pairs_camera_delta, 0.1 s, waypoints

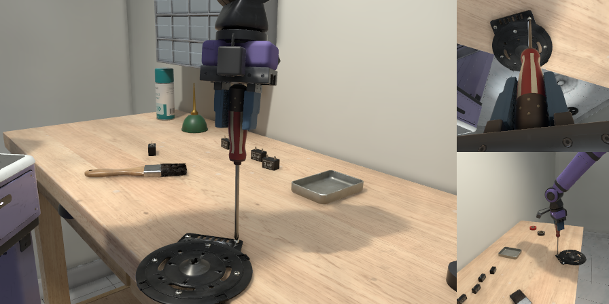R 11 -44 592, -6 99 11, 95 9 -30, 27. Camera 331, 1 -96 -29

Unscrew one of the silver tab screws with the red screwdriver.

position x=+4 y=+3 z=+1 rotation rx=+0.7 ry=-37.0 rz=-11.2 grip=-10
